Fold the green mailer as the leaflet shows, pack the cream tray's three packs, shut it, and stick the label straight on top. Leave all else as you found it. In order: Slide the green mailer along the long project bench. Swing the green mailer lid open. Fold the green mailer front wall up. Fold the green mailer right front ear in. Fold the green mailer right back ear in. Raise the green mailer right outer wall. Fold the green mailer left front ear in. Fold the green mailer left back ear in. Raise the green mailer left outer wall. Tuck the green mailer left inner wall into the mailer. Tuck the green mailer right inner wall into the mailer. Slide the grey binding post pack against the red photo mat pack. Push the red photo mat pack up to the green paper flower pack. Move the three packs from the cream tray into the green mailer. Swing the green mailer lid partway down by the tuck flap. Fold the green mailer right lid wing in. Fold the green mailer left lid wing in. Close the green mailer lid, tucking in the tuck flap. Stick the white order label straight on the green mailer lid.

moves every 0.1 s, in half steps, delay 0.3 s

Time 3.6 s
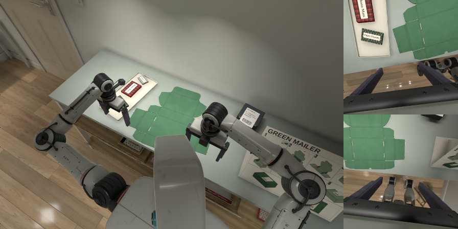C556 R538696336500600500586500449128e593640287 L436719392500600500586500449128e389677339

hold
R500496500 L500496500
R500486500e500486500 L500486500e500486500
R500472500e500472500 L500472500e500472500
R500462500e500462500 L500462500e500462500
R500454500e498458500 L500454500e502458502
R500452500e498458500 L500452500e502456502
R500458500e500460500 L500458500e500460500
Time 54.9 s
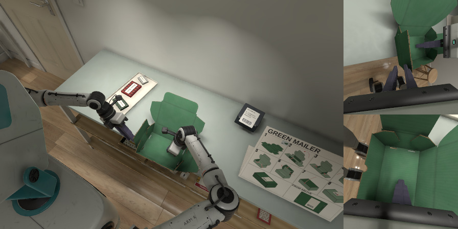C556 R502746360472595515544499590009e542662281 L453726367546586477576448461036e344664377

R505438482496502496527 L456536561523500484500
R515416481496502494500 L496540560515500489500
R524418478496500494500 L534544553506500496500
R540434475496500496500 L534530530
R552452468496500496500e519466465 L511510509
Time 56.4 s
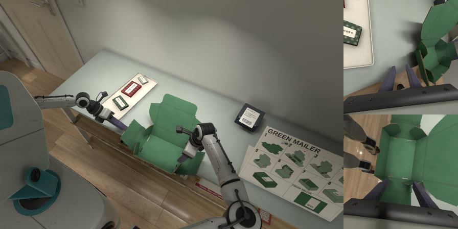C556 R521725347478597511546500589085e550650266 L443740388560579489567443452036e335667371

R503508492
R500522494
R500534498
R502526500
R500510500
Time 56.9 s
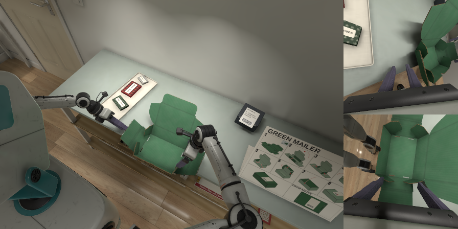C556 R521727345479597511546500589121e550651265 L443740388560579488567443452036e335667371

hold
hold
R494514498498498500460
R490520495498498500460
R486522495498500500460
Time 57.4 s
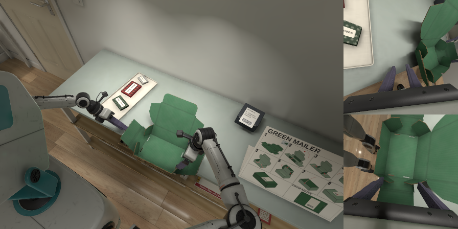C556 R522730345479597512546499589121e550652265 L443740388560579489567443452036e335667371

R484524493498500502460
R490522495496500502469
R494514500
R496510500
hold
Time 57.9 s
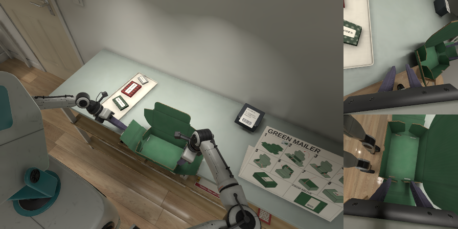C556 R519732345478597512545499589055e550653265 L443740388560579489567443452036e335667371

hold
L520486475
L539470453500498500500e515492509
L547458457502498504500e527490516
L550454469504498506500e540490523
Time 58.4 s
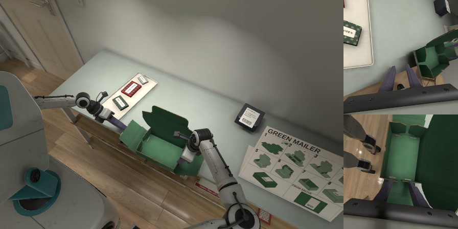C556 R519732345478597511545500589055e550653265 L445739386560579488567442453036e335667371

L552460474505498512500
L556468472507496517500
L560482470509496517500
L560496470509496517500
L558514472
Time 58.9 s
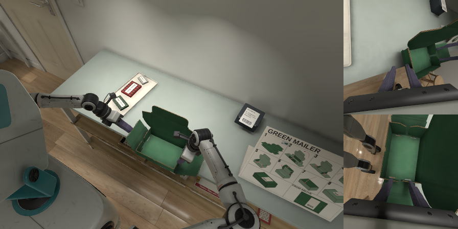C556 R519732345478597511545500589055e550653266 L459728376553585494573451452036e348665378

L552530474
L535540480500500502500
L521544487502500504500
R500510498 L506548494507496515500
L498544498512494527500e564498501
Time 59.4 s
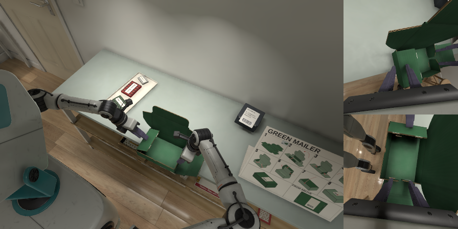C556 R518732345478597511545500589056e550653266 L473732370546589499578460452036e368669381

L496538500516492533500
L496530502516492533500
L496524502516492533500
L496516502516494531500
L498510502509496519500
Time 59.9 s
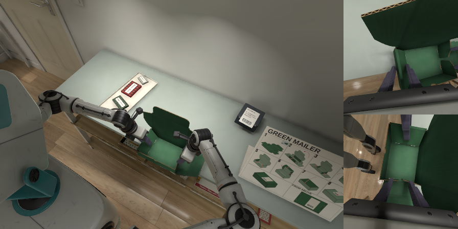C556 R518732345478597511545500589055e550653266 L474741368524596511587483453037e385669380

hold
L498502504500500502500
hold
hold
L498500502502500500464
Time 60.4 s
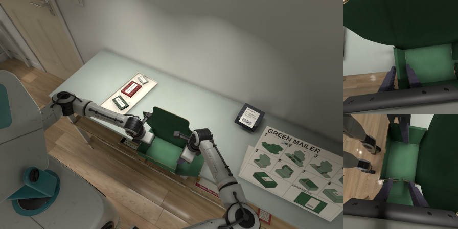C556 R518732345478597511545500589055e550653266 L473743368510598518590499455037e395668378

L494500504
L492502505
L492502505
L490502505
L492504503502500504500
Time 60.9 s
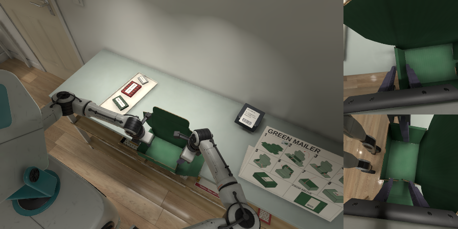C556 R518732345478597511545500589056e550653266 L472743369510598519589499455025e394668378

L492506503505500512500
L492510503508500523500
L496510502512500527500
L494512502512498529500
L494512504512498529500
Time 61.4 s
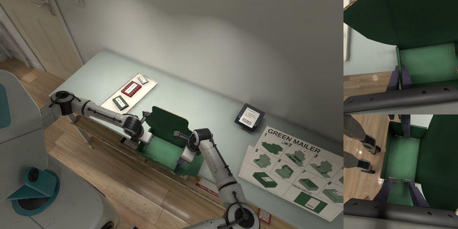C556 R518732345478597511545500589056e550653266 L470743370505598522589506455011e396668378

L494514504512500527500
L496512502509500519500e541496481
hold
hold
hold
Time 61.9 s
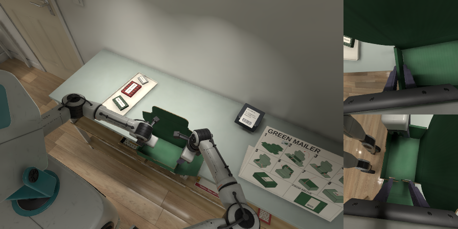C556 R518732345478597512545499589056e550653266 L470743370487594530586526457020e408666373

L498512500503500508510
hold
hold
hold
hold
L500500500
